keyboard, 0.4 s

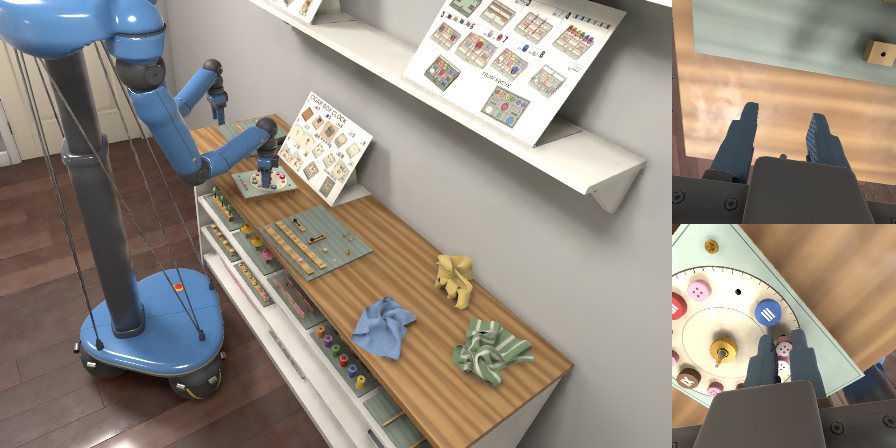R -163 1005 1504, 0 100 0, -5 0 -100, 15. L -409 957 1890, 4 100 6, 55 3 -83, 44. Base. Camera 1862, 6 61 79, 100 -10 0

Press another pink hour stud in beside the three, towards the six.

R> f12 w1 e1 x15
